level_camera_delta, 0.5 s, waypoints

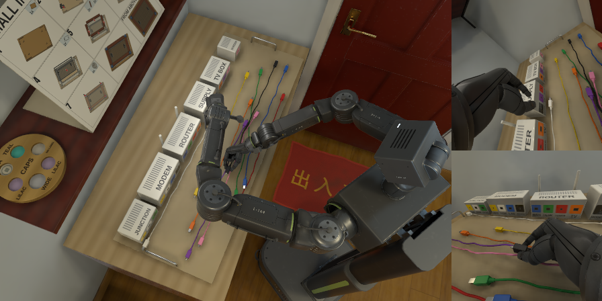R 51 1339 535, -28 68 -68, -91 4 42, 4, tips 13 27 105, 13 50 106, 5 37 54, -8 34 49, -18 35 44. L 8 1191 711, -1 98 17, 7 17 -98, 4, tips 13 -27 104, 13 -51 106, 5 -37 63, -8 -34 55, -18 -33 50. Base. Camera 1397, 3 91 41, 100 -3 0

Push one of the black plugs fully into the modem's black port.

R501458501482525492496t501510497i502489496m500500500r500500500l500500501 L500500500500500500501t500500500i500500500m500500500r500500499l500500499 B500500500
